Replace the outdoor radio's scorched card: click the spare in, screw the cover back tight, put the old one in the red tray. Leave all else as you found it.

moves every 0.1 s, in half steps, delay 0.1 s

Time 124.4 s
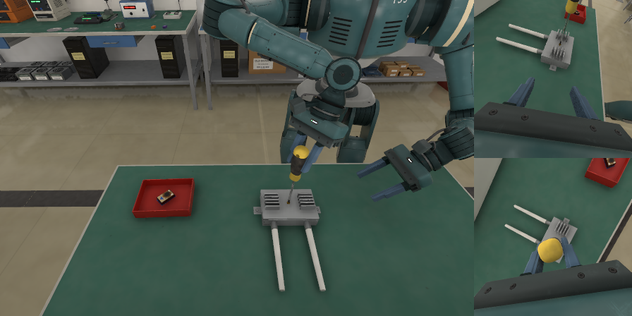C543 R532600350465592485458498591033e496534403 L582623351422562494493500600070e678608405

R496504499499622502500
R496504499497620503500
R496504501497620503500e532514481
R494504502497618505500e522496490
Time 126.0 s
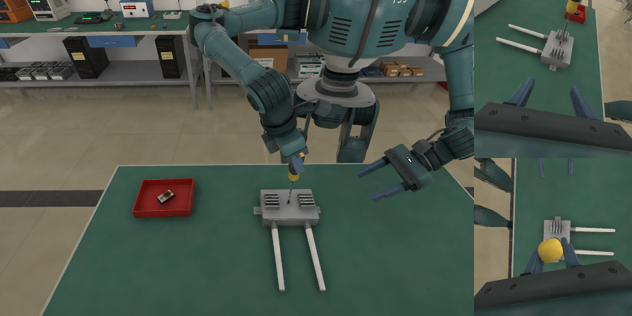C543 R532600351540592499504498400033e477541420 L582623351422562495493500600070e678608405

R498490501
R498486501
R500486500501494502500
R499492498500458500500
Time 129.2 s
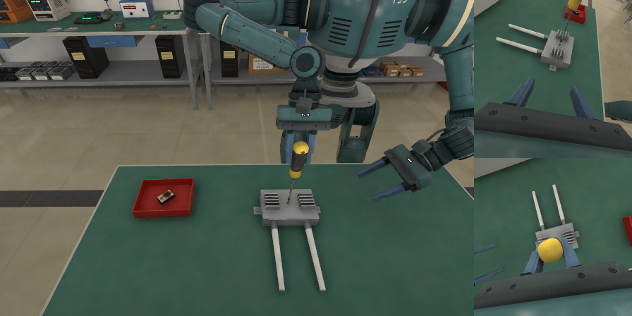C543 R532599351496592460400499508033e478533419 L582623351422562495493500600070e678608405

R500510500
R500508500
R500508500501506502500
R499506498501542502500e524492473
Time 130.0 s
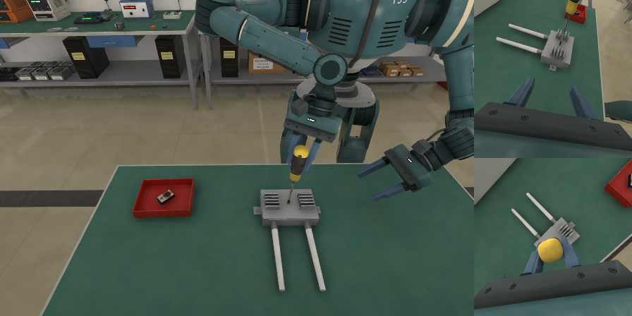C543 R532600350471592474431498573033e490533407 L582623351422562495493500600070e678608405

R494504500498620501500
R494504500498620501500
R496504499499620502500
R496504501497618503500
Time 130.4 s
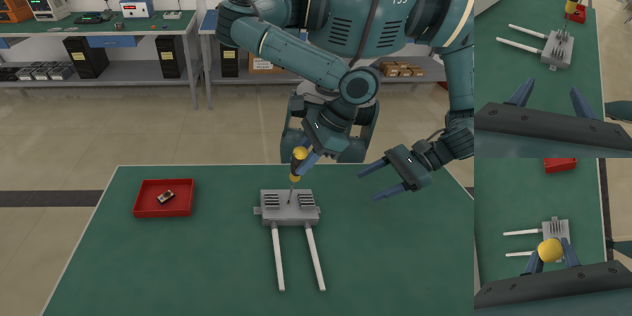C543 R532601350462592508513497599033e501537399 L582623351422562494493500600070e678608405

R496504501497620503500e531508483
R494504502497620503500e520498490
R496504501499618502500
R497504503499620504500
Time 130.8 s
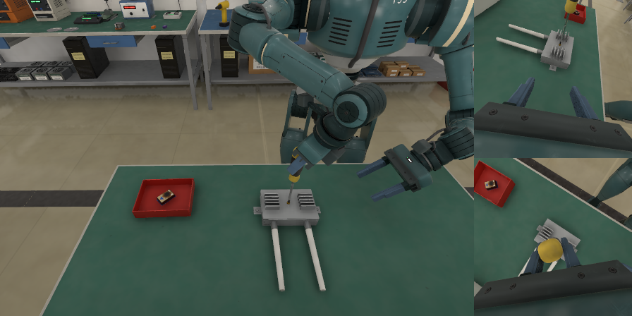C543 R532601351482592535586497552033e506539396 L582623351422562495493500600070e678609405

R499504502499620504500
R497504503499620502500
R499504502499620502500e445504534
R499504502499618504500
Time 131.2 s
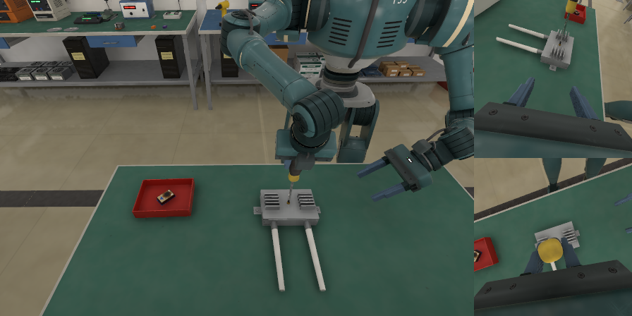C543 R532601351516592537594497466033e498542401 L582623351422562495493500600070e678608405

R501506502501620504500
R500506500501622502500
R500506500501618502500
R500506500501612502500
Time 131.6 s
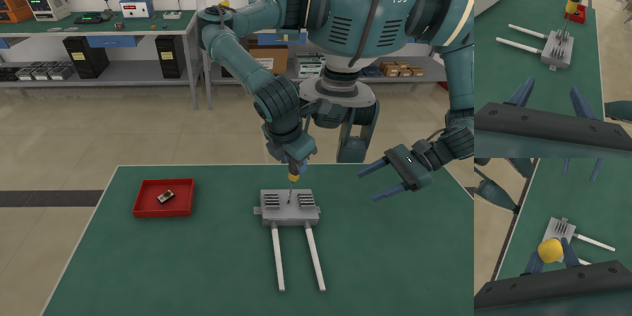C543 R532601351538592511532498405033e483542413 L582623351422562495493500600070e678608405

R500504500501598502500
R498498501502560501500
R498490501
R498486501
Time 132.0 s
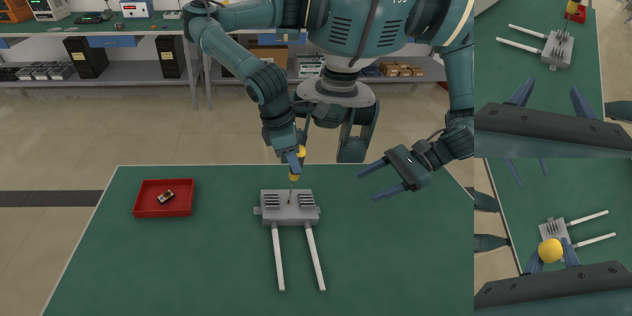C543 R532600351539592493486499401033e477540421 L582623351422562495493500600070e678608405

R501486502500494500500
R500492500500458500500
R498498499500420500500
R498500499500394500500
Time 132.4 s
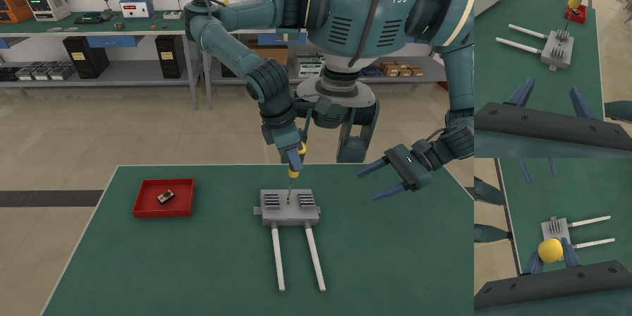C543 R532598351539592506516499401033e480540416 L582623351422562495493500600070e678608405

R498500499500384500500
R498500501500384500500e570494437
R498498499500382500500
R497498497500380500500
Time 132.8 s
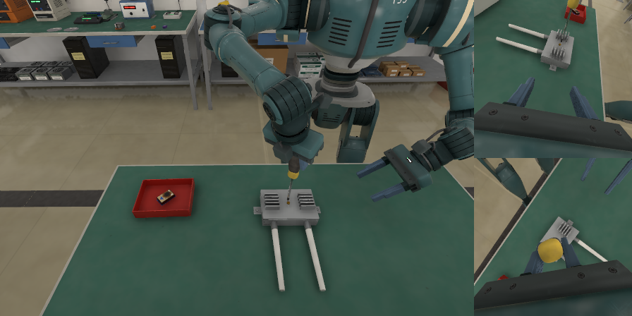C543 R531598351521592534586499450033e495540403 L582623351422562495493500600070e678609405

R499498496500382500500
R498500499500382500500
R499500498500382500500
R499500498500384500500
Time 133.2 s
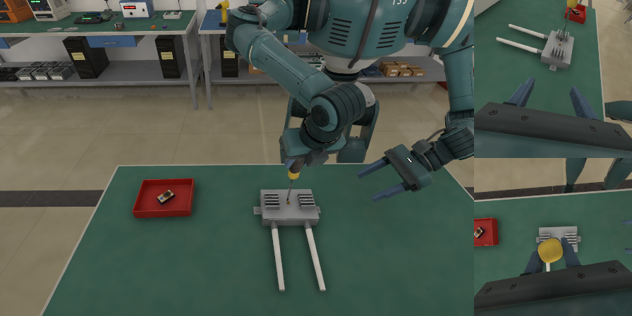C543 R531598351486592537593499536033e506539397 L582623351422562495493500600070e678609405

R501500498499382498500
R499500498501382498500
R499500498502384499500e477474515
R502500499502384499500
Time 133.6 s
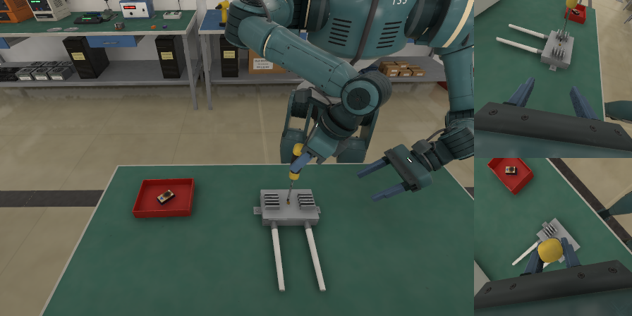C543 R531598350463592513530499595033e503534398 L582623351422562495493500600070e678608405

R502500501502384499500
R502500501502384499500
R504500501502384499500
R504500501502382499500
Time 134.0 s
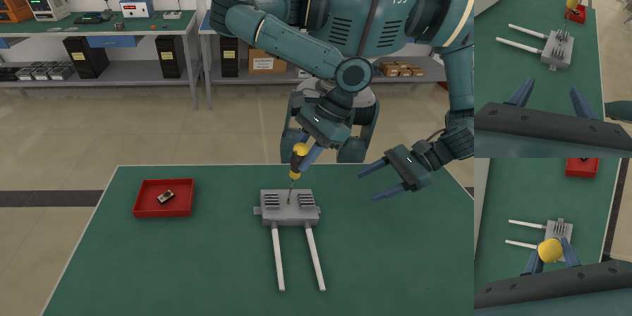C543 R532598350467592479445499584033e493530406 L582623351422562495493500600070e678608405

R502500501502382499500
R502500501502390499500
R503498503500404500500
R501498502500442500500
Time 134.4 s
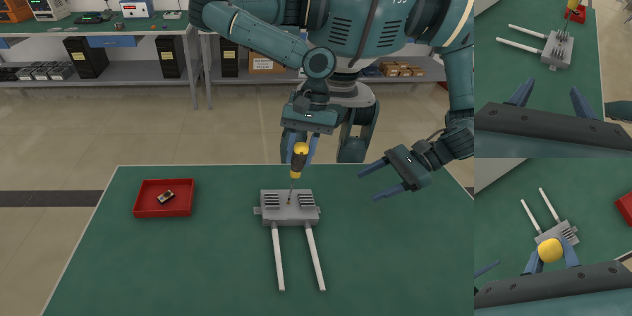C543 R532598351493592461401499516033e480531418 L582623351422562495493500600070e678608405

R500500500500480500500
hold
hold
R500504500
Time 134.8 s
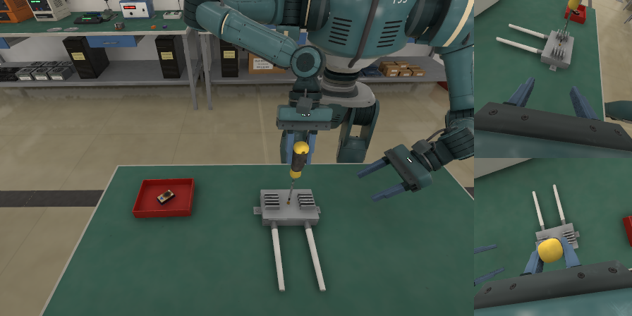C543 R532598351496592461400499507033e479532419 L582623351422562495493500600070e678608405

R500508500
R500510500
R500510500
R500508500
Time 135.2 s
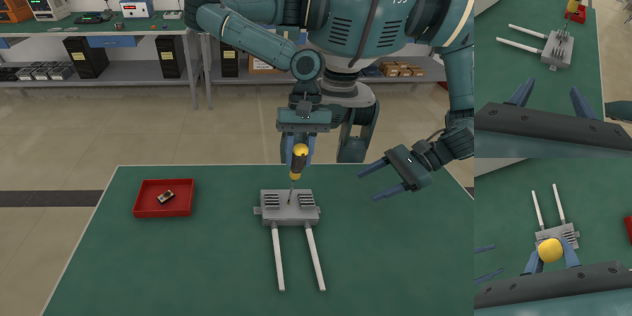C543 R532600351496592461400499508033e479533419 L582623351422562495493500600070e678608405

R500508500500506500500
R499506498500542500500
R498506499500582500500
R497506497500606500500
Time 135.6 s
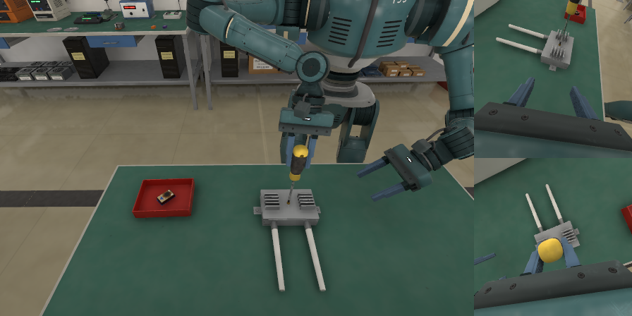C543 R532601350484592464407499537033e483533414 L582623351422562494493500600070e678608405

R495506497500616500500
R495504497498620501500
R496504499498620501500e558510455
R494504500498620501500
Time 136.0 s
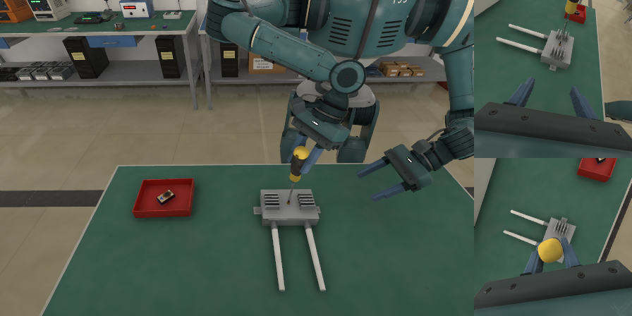C543 R532601350463592490469498595033e496535402 L582623351422562495493500600070e678608405

R496504501497620503500
R496504501497620503500
R496504501497620503500e531510483
R494504502497618503500e522500488
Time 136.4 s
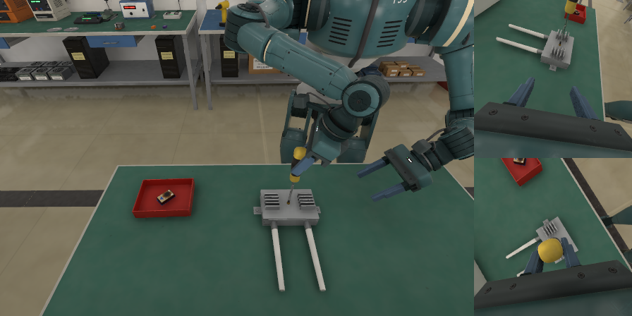C543 R532601351469592524556497583033e505538397 L582623351422562495493500600070e678608405

R496504501497618503500
R497504503499620502500
R499504502499620502500
R499504502499620502500
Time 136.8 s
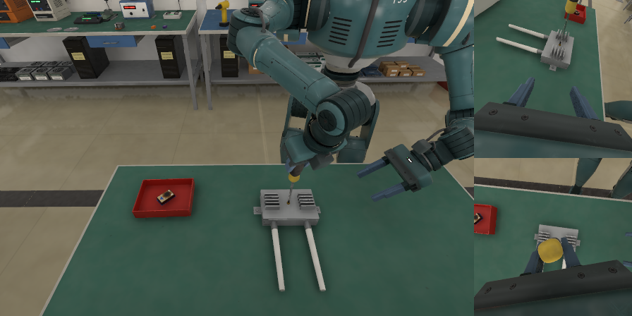C543 R532601351494592539598497521033e505540397 L582623351422562495493500600070e678608405

R499506502499620502500
R501506502499620502500
R500506500501620502500
R500506500501620502500
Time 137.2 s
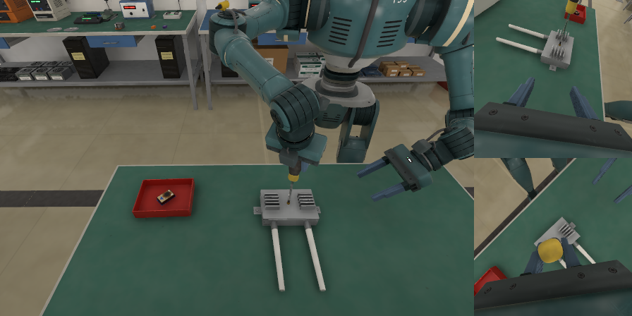C543 R532601351530592527570498429033e490543406 L582623351422562495493500600070e678608405

R500506500501620502500
R500506500501614502500
R500504500501598502500
R500498500502562501500
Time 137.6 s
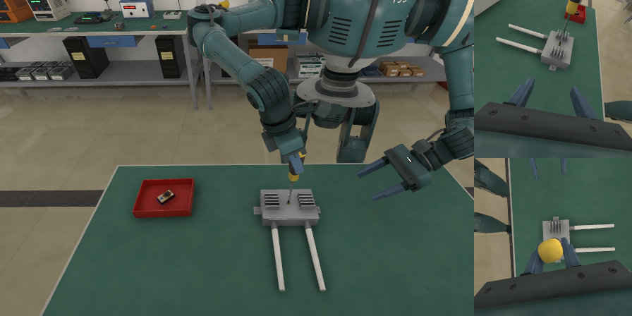C543 R532601351540592496496498400033e477542419 L582623351422562495493500600070e678608405

R498492501
R498486501502504501500
R500486500501494502500
R502490499500458500500
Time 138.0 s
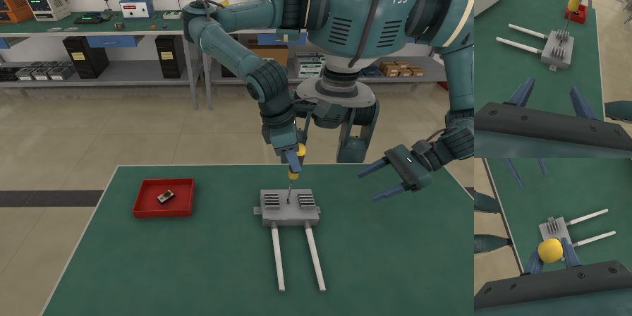C543 R532599351539592494487499401033e477540420 L582623351422562495493500600070e678608405

R498496501500418500500
R498502499500396500500
R498502499500386500500e564498437 Le502500499
R498500501500384500500
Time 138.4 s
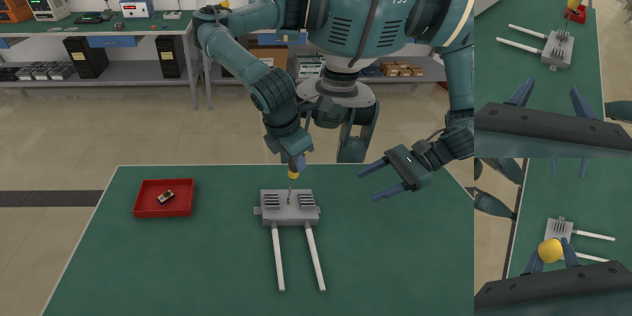C543 R532599351533592522557499418033e487542409 L582623351422562495493500600070e678608405

R498498499500382500500
R498500499500382500500
R498500499500382500500
R497498497500382500500
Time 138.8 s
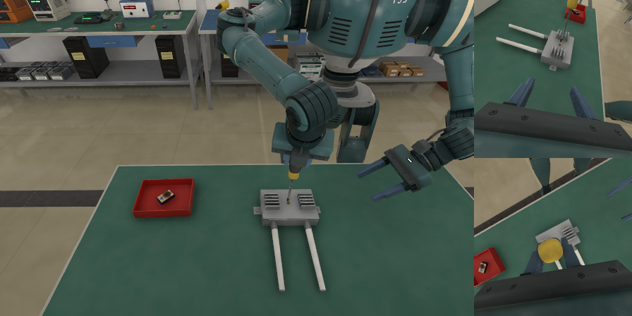C543 R531598351504592539600499492033e501541399 L582623351422562495493500600070e678608405

R499498496500382500500e535478482
R499500498502384499500
R499500498502382499500
R499500498502382499500
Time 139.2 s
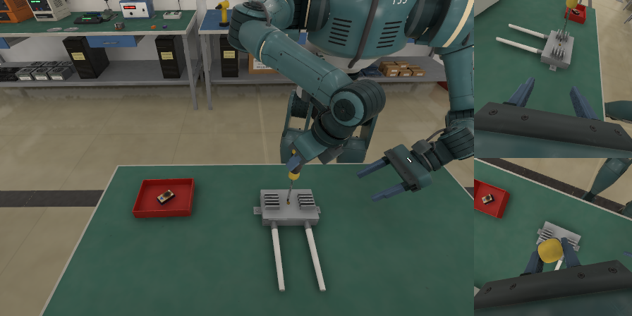C543 R531598351472592528569499573033e506536397 L582623351422562495493500600070e678608405

R501500498501382498500
R501500498501384498500
R502500499502384499500
R504500501502382499500
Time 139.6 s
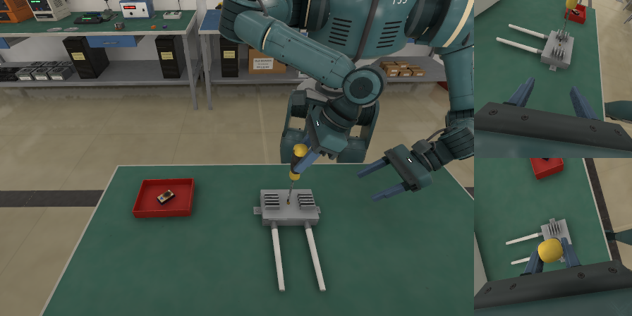C543 R531598350461592496486499599033e499532401 L582623351422562495493500600070e678608405

R505500503502382499500
R502500501502382499500
R502500501502384499500
R503500503502390499500
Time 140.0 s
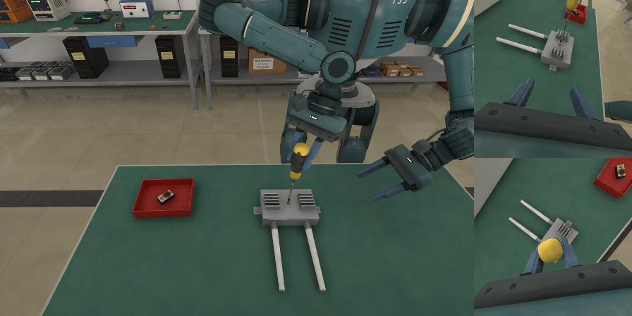C543 R532598350479592467414499552033e486531412 L582623351422562495493500600070e678608405

R503498503500404500500
R502498501500442500500
R500500500500480500500
hold
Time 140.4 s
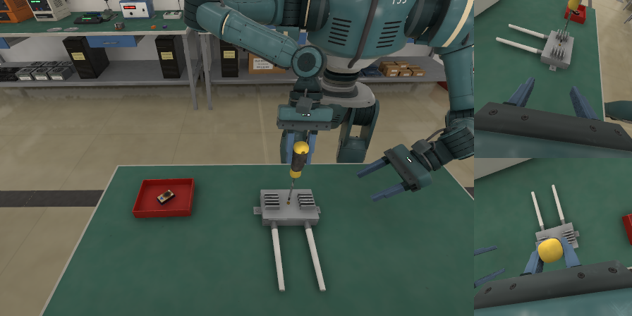C543 R532598351496592461400499508033e479532419 L582623351422562495493500600070e678608405

hold
R500504500
R500508500
R502510499
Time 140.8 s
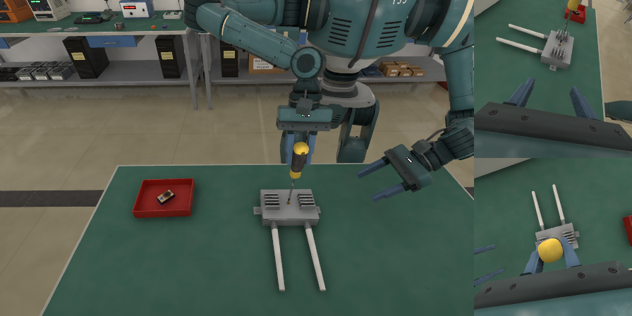C543 R532599350496592461400499508033e479533419 L582623351422562495493500600070e678608405

R502510499
R500508500
R498508501500506500500
R498506499500538500500
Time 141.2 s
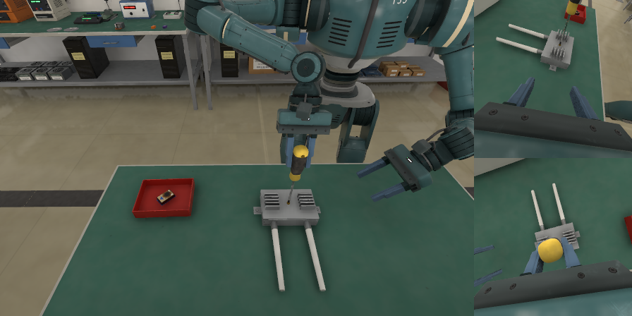C543 R532601350495592461400499510033e479534418 L582623351422562495493500600070e678608405

R498506499500574500500
R497506497500600500500
R495506497500614500500e559504443
R495506497498618501500
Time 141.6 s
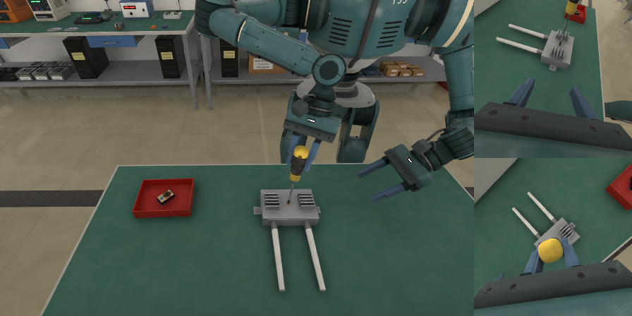C543 R532601350472592474429498570033e489534408 L582623351422562494493500600070e678608405

R496506499498620501500
R494506500498620501500
R494506502496618501500
R496504501497618503500
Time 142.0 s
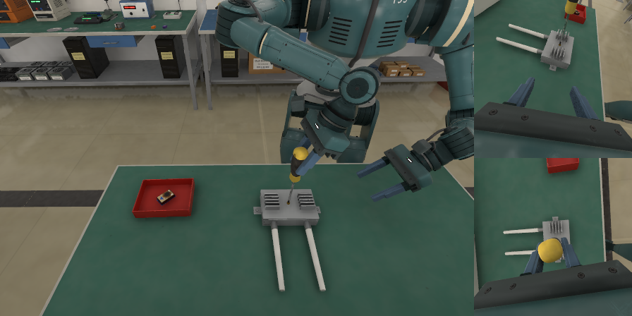C543 R532601350462592506510498599033e501537399 L582623351422562495493500600070e678608405

R496506501499620502500e536508480
R496506501499620502500e525500487
R497506503497618503500
R497506503497610503500
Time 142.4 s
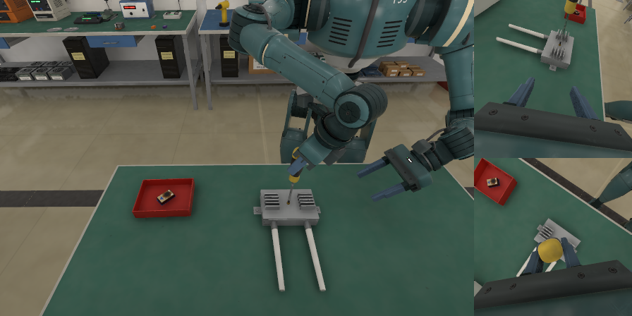C543 R532601351481592535584497554033e506539396 L582623351422562495493500600070e678608405

R498506501499592502500
R498506501499556502500
hold
hold
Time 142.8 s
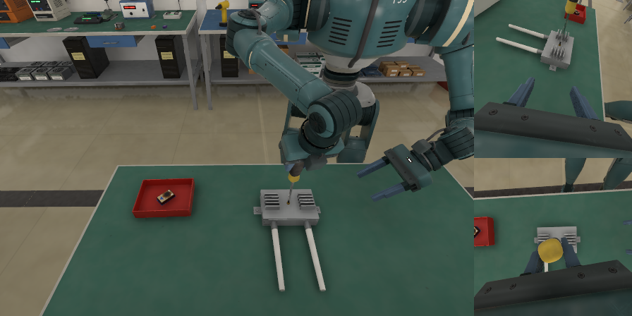C543 R532601351496592540599497515033e504541397 L582623351422562495493500600070e678608405

hold
R498506499499530502500
R498506501499560502500
R498506501499586502500
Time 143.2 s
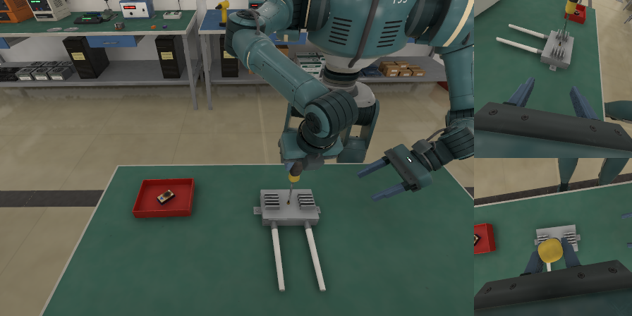C543 R532601351504592540600498494033e502542398 L582623351422562495493500600070e678608405

R499506502499600502500
R498506501499594502500e445500536
R498506501501576502500
R498506501501546502500
